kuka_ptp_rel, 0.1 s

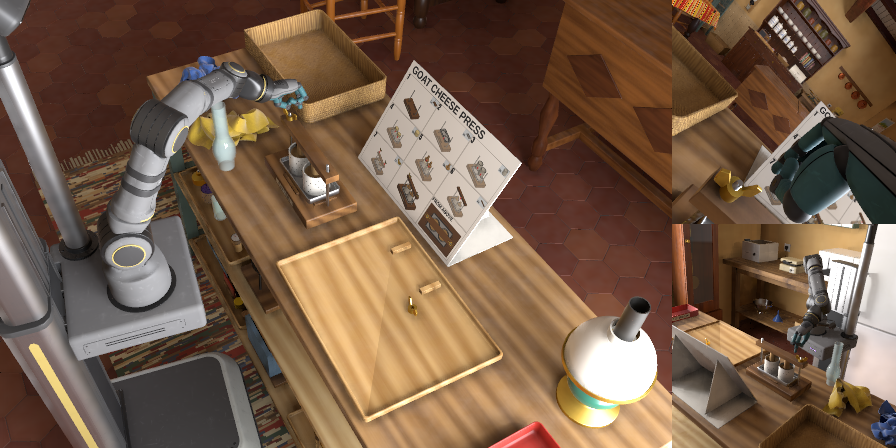R joints 0 22 50 102 -84 42 90, 499 303 996, 32 5 -95, 93 14 33, 0, tips 17 37 75, 14 49 106, 5 36 68. Torso joints 480. Camera 149 -1021 2084, 22 63 -74, 95 -32 1

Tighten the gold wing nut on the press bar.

GRIP(64.7)
SET_thumb({thumb_x -1.2, thumb_y -14.4, thumb_z 2.5})
SET_index({index_x 1.0, index_y 7.9, index_z -1.6})
SET_middle({middle_x 0.0, middle_y 18.4, middle_z 8.0})
